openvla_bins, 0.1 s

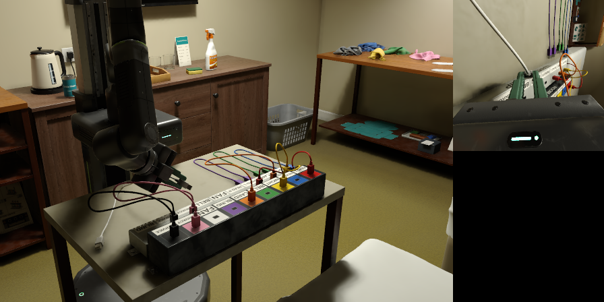R -121 76 1075, 51 40 76, 47 -87 14, 15. Base. Camera 566, 0 -93 -38

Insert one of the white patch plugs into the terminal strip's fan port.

142 127 131 130 108 146 0 128 128 128
